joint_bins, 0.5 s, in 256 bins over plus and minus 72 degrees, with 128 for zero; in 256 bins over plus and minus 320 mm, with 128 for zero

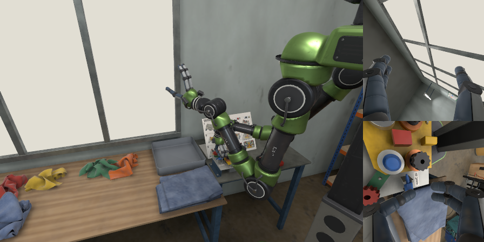R joints -24 22 68 -9 -81 -137, 518 5 127, -43 15 -89, -85 28 46, 27, tips 0 -23 129, 12 21 130, -12 21 131. L joints 13 0 144 1 -56 0, 561 326 689, 77 16 62, 60 13 -79, 126, tips 0 75 145, 12 -74 147, -12 -74 147. Torso joints 787. Base. Camera -169 816 924, 72 -52 -45, -59 -81 -1

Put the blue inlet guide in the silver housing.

123 112 170 116 114 129 75 128 126 128 128 131 128 128 130 128 128 128 128 128 128 128 255 128 128 128 128 128 128 128 128 128 128 128 128 128
